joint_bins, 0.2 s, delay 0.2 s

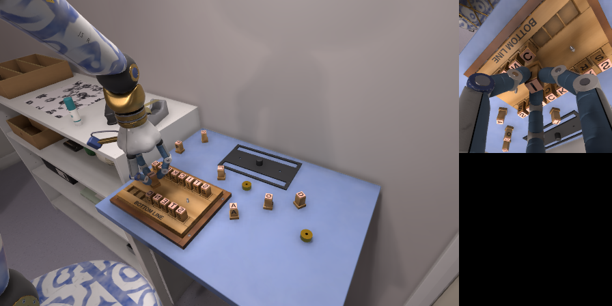R joints -41 18 -14 120 5 44 5, 395 183 103, 0 -1 -100, 95 32 0, 15, tips 0 -16 146, 12 6 145, -15 10 146. Torso joints 513. Base. Camera 131 -263 510, 64 49 -60, 57 -82 -6

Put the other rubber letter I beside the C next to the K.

127 132 131 131 128 119 124 1 128 128 128 129 128 129 127 128 129 128 128 128 128
